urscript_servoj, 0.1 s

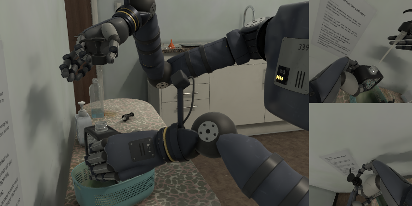R joints 64 27 -39 113 56 -78 101, 555 6 1060, 5 87 -49, 97 -17 -20, 49, tips 14 23 125, 24 60 123, 4 114 124, -13 111 120, -28 104 103. L joints 27 33 -39 123 15 -52 102, 549 38 886, 34 -83 -44, -93 -35 -6, 34, tips 15 -21 124, 21 -70 126, 4 -70 125, -13 -70 121, -28 -88 110. Torso joints 572. Camera 555 565 1126, -19 -94 -27, -98 20 -3
servoj([1.1255, 0.4727, -0.6859, 1.9653, 0.9764, -1.3573, 1.7620]) # right
rq_move(124) # right
set_thumb([0.014, 0.023, 0.125]) # right
set_index([0.024, 0.060, 0.123]) # right
set_middle([0.004, 0.114, 0.124]) # right
set_ring([-0.013, 0.111, 0.120]) # right
set_little([-0.028, 0.104, 0.103]) # right
servoj([0.4628, 0.5798, -0.6744, 2.1509, 0.2560, -0.9068, 1.7769]) # left
rq_move(164) # left
set_thumb([0.015, -0.021, 0.124]) # left
set_index([0.021, -0.070, 0.126]) # left
set_middle([0.004, -0.070, 0.125]) # left
set_ring([-0.013, -0.070, 0.121]) # left
set_little([-0.028, -0.088, 0.110]) # left
set_torso([0.572])

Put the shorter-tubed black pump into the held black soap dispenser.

servoj([1.1062, 0.4769, -0.6898, 1.9640, 0.9664, -1.3399, 1.7522]) # right
rq_move(164) # right
set_thumb([0.017, 0.039, 0.122]) # right
set_index([0.022, 0.048, 0.118]) # right
servoj([0.4688, 0.5824, -0.6731, 2.1540, 0.2717, -0.9199, 1.7786]) # left
rq_move(204) # left
set_thumb([0.018, -0.056, 0.112]) # left
set_index([0.020, -0.051, 0.120]) # left
set_middle([0.004, -0.060, 0.122]) # left
set_ring([-0.012, -0.065, 0.120]) # left
set_little([-0.028, -0.089, 0.110]) # left
